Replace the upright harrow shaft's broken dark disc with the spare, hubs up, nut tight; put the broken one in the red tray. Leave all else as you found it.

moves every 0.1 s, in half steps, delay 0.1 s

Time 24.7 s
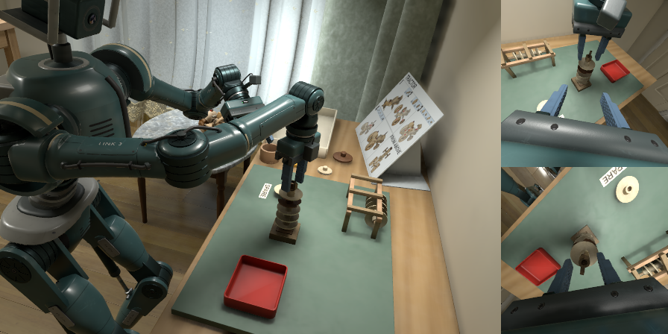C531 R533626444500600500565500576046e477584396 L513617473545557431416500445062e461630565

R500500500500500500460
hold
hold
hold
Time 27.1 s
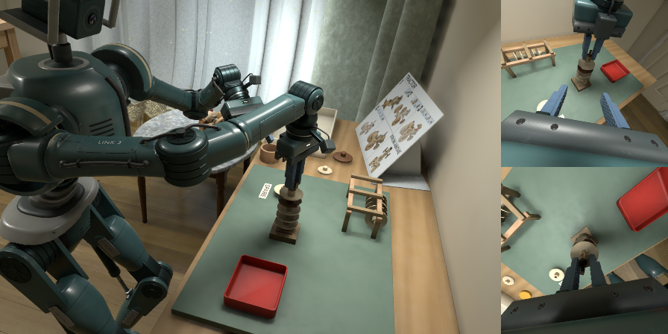C531 R533625444501600500442501419019e477583395 L513617473545557431416500445062e461630565

R499500498499394503500
R500500500499396503500
R500500500498402501500
R500500500500436500500
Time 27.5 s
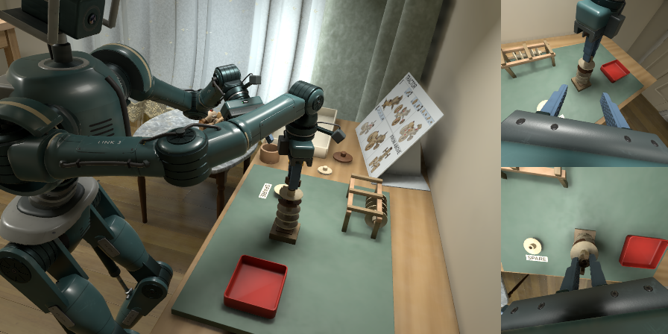C531 R533625444500600500516500401019e477583395 L513617473545557431416500445062e461630565

hold
hold
R500500500498500501500
hold
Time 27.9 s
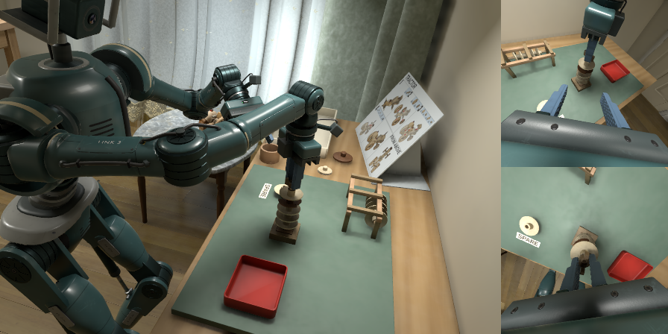C531 R533625444500600501543500410019e477583395 L513617473545557431416500445062e461630565

hold
R499500498500516500528
R499500498500536500500
R500500500500564500500
